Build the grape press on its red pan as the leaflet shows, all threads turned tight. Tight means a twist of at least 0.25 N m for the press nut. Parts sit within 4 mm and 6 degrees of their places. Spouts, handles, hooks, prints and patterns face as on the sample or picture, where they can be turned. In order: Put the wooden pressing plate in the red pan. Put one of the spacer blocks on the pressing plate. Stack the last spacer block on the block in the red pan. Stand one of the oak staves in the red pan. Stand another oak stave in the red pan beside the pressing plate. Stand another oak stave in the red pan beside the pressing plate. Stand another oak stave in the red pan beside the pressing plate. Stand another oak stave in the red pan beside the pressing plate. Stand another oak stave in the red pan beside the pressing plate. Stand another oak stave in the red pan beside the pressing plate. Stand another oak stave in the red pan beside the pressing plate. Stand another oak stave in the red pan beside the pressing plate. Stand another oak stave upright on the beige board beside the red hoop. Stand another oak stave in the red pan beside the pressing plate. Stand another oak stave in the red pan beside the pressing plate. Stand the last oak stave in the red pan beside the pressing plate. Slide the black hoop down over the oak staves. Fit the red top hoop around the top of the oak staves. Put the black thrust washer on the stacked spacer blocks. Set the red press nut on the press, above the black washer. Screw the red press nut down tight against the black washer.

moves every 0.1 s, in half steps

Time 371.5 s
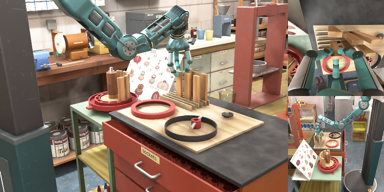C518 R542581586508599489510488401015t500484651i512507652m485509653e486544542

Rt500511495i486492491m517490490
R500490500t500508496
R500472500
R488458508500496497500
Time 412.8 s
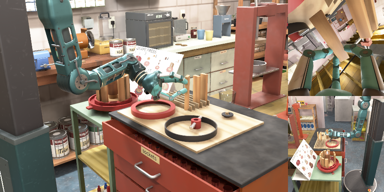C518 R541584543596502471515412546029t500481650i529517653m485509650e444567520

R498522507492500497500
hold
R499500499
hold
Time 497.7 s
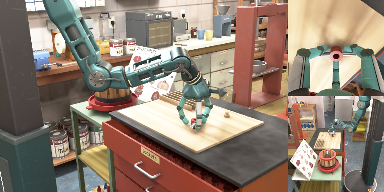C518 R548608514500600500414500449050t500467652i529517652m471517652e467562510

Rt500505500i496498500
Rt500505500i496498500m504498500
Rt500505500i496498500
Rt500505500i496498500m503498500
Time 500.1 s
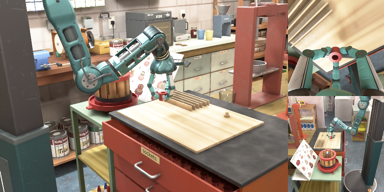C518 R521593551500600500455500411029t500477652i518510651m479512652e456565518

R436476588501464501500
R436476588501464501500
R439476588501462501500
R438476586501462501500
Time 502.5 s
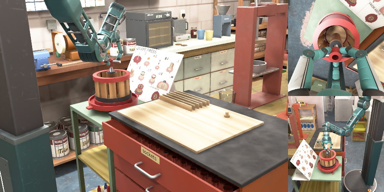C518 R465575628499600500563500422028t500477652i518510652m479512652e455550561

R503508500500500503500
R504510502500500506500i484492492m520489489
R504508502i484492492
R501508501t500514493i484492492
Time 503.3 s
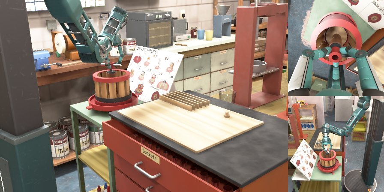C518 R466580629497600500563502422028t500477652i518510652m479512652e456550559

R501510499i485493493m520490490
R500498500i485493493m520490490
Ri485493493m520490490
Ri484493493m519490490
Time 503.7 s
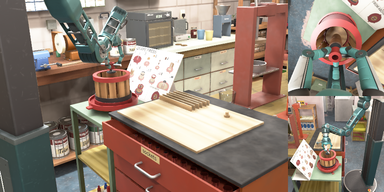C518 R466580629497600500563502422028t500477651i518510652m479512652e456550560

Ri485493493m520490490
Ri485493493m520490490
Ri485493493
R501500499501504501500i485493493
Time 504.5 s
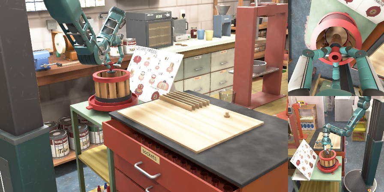C518 R466580628497600501547502412028t500477651i518510652m479512652e454552557

R500500497500556500500i485493493m520490490
R500500497501552501500i485493493m520490490
R500500497501540501500i485493493m520490490
R501500499500526500500i485493493m520490490
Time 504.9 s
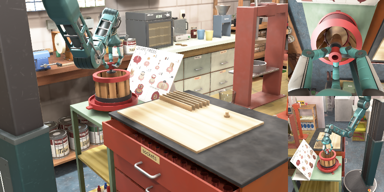C518 R466580628497600503512503401028t500477652i518510652m479512652e451555555

R501500499500512500500i485493493m520490490
Ri485493493m520490490
Ri485493493m520490490
Ri485494493m520490490
R501502499t500509496i491496496m513493494
Rt500502499i498499499m502499499
Rt500499500i501500500m499500500
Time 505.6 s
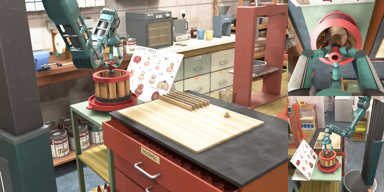C518 R466580628497600503506503400030t500476652i518510652m478513652e451555554

Rt500499500i501501500m499501500
R500502500t500499500i502501500m499501500
Rt500498500i502501500m498501500
Rt500492500i509505500m494504500
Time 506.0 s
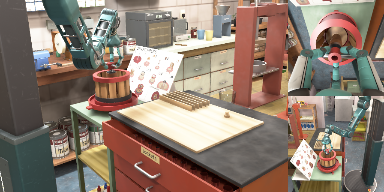C518 R466580628497600503506503400034t500474652i520511652m476514652e451555554

Rt500486500i514508500m489506500
Rt500483500i517510500m486508500
Rt500482500i517510500m485509500
Rt500483500i517510500m484509500
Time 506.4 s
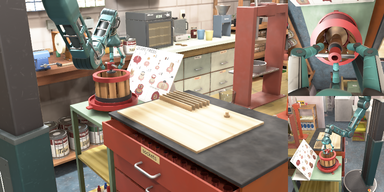C518 R466580628497600503506503400077t500452652i539523652m460523653e451555554

Rt500483500i516509500m484509500
Rt500486500i514508500m487508500
hold
hold
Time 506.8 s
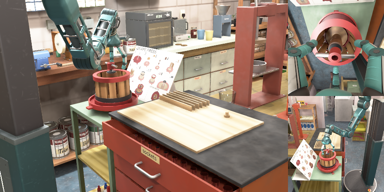C518 R466580628497600503506503400111t500436652i555532652m445532653e451555554

hold
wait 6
R509496522499500499500
R515494546
R512494567499500499500
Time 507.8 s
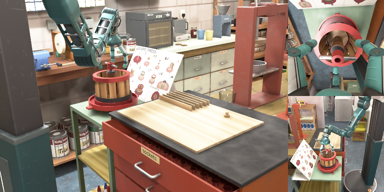C518 R467579631497600502506502400112t500436652i556532652m444532653e452552558

R510500577
R529500571500500497500
R554500556500500497500
R575498526500502497500
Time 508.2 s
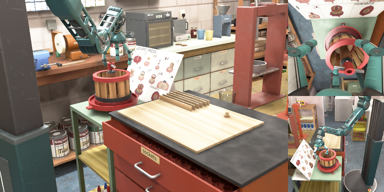C518 R472580646498600500507501400113t500435652i556532652m443533652e456542570

R584498497m502499500
R575500464
R557500440m503498500
R525502423
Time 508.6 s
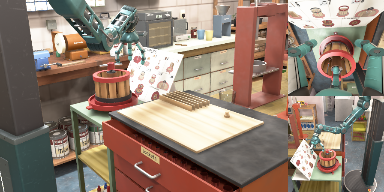C518 R489579642499600501506501400112t500436652i556532652m444532652e463542567

R494502416499498499500
R461502427
R437500446
R423502478m498501500
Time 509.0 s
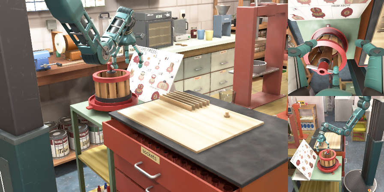C518 R483579627500600501506501400110t500435652i556532652m447531652e458552556

R419502509
R429502540m497502500
R447502564
R478500580m497502500
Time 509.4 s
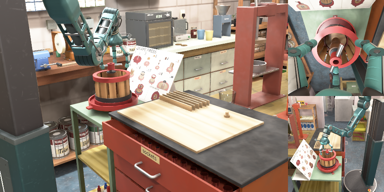C518 R470580631500600500507500400111t500435652i556532652m445532653e452552559

R509500581
R542500570
R566500548
R581500518m502499500
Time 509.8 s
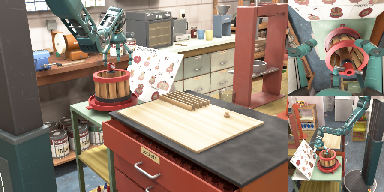C518 R475580648500600499507499400114t500435652i556532652m441534652e456541570

R581500488m503498500
R569500457m504498500
R548500434
R517502420m503498500
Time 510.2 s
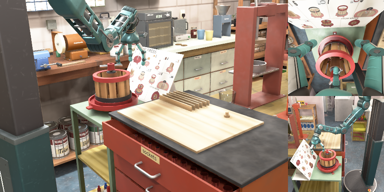C518 R490580641500600501506501400112t500435652i556532652m444532652e463543566

R486500419
R454500431
R431502454m499501500
R420502486
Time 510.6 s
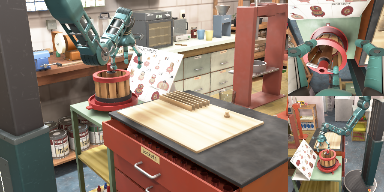C518 R484580627500600501506501400110t500435652i556532652m447531652e457553555

R420502516m497502500
R434502549
R456502570m497502500
R488500582m497502500
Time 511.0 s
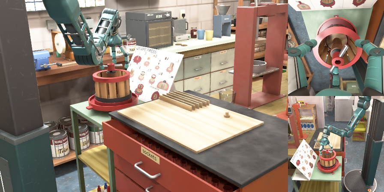C518 R468581634500600500507500400112t500435652i556532652m444532652e451551560

R519500580
R549500563
R572500540m501499500
R582500510m503498500
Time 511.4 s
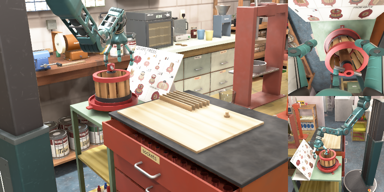C518 R476581648500600500507500400115t500435652i556532652m441534652e457541570

R580500478
R563500448m504498500
R540500428m504498501
R507502418500500500500
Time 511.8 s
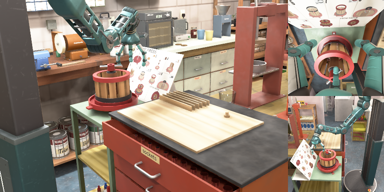C518 R490581639500600501506501400112t500435652i556532652m445532652e463544565

R477502421
R446502438
R425500462m498501500
R418502496
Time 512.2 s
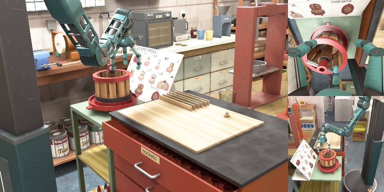C518 R483581627500600501506501400110t500435652i556532652m447530653e456553555

R422502527m497502499
R441502554m496502499
R464502573
R498500581
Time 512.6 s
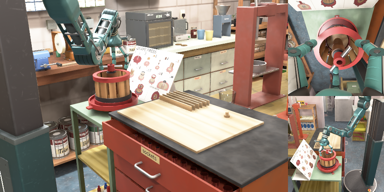C518 R468582636500600500506500400113t500435652i556532652m444533652e451551560

R527500578
R557500559
R576500533
R582498498
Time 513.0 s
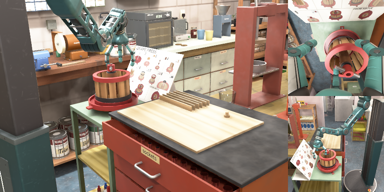C518 R478582648500600500506500400114t500435652i556532652m441534652e457541571

R578498470m503498501
R557500440
R531502424m503498501
R498502418m502499500
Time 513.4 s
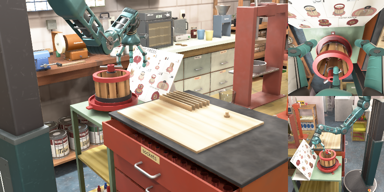C518 R490582638500600501506501400112t500435652i556532652m444532653e463545564

R467500425
R439502445
R423502472
R419502506m498501500
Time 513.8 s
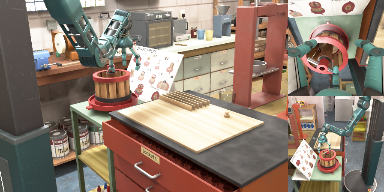C518 R482582626500600501506501400110t500435652i556532652m447531653e456554554

R425502536
R448502561m497502500
R474500578
R508500580
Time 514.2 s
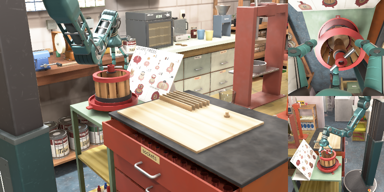C518 R468582637500600500506500400112t500435652i556532652m444532653e451550561

R538500571
R556500547
R561500523
R557500503
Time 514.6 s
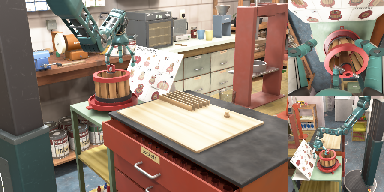C518 R477583648500600500506500400114t500435652i556532652m442534652e457541570

R547498490m502499499
R535498485m503498499
R526500481m503498500
R521500481
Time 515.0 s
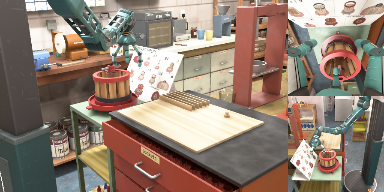C518 R485582646500600501506501400114t500435652i556532652m442534652e461541569

R519500480m504497501
R518500478m505497501
R518500478m506497501
R518500478
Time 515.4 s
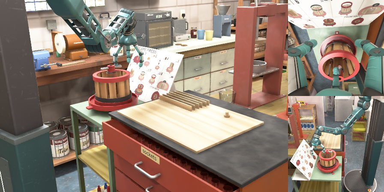C518 R486582644499600501504501400114t500435652i556532652m442534652e461542567

Rm506496501
hold
Rm507496501
hold
Rm507496501
R513502485m508496501
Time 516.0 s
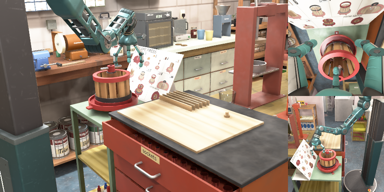C518 R486582644499600501503501400113t500435652i556532652m442533652e461543567

R506502492
R499498501m508495501
R493488507
R488470511501494499500
